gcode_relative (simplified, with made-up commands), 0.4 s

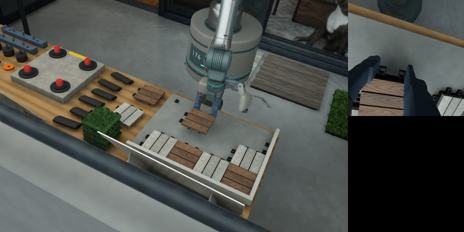R 429 297 63, -3 6 -100, -28 96 7, 56. Base. Camera 1240 804 919, -55 -48 -68, -71 70 8

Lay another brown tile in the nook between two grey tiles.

G91 G1 X0.8 Y84.4 Z-1.6 A0.5 B0.1 C-0.5 S46.0
